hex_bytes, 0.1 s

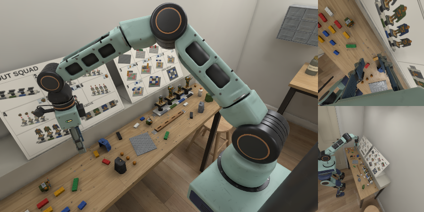R -296 520 436, 1 100 -1, -45 1 89, 50. Base. Camera 635, 1 61 79, 100 -1 0

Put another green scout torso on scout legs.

9427A982F7F47FC71AA32800800800
